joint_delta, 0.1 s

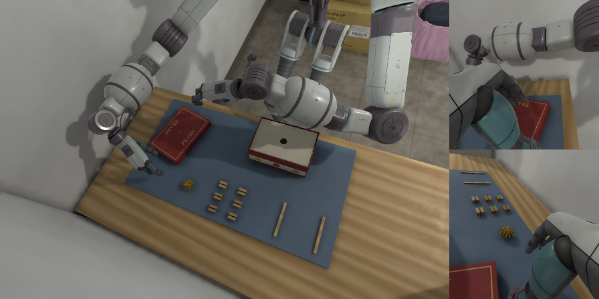R joints 68 30 -35 60 84 -80 -42, 817 -235 79, -25 18 -95, 55 83 2, 49, tips 22 11 153, 22 105 154, 8 54 93. L joints 57 28 -54 123 52 -62 23, 512 -150 187, -13 -37 -92, -59 77 -23, 75, tips 21 -10 154, 30 -106 155, 6 -106 154. Torso joints 510. Base. Camera 930 300 965, -30 -34 -89, -55 83 -13

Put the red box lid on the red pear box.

R500500500501500501501500t500500500i500500500m500500500 L545464440450528504370501t500500500i500501500m500500501 B500500500
